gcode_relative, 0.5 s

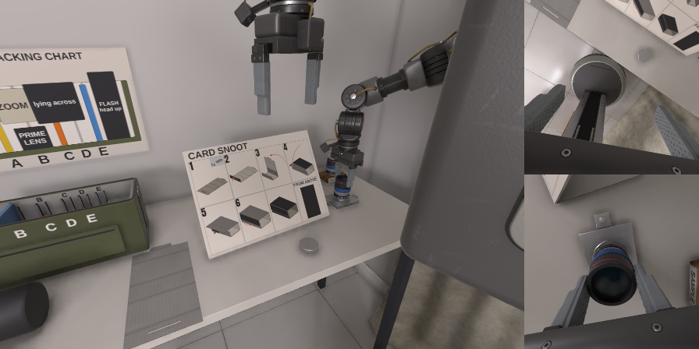R 477 -472 87, 0 0 -100, 94 -35 0, 53. L 385 -50 424, 0 0 -100, 0 -100 0, 110. Base. Camera 112 277 492, 65 -62 -43, -70 -72 -3

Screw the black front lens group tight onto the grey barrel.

T1 G91 G1 X-0.4 Y0.1 Z-0.2 A0.0 B-0.2 C-55.5 S42.8
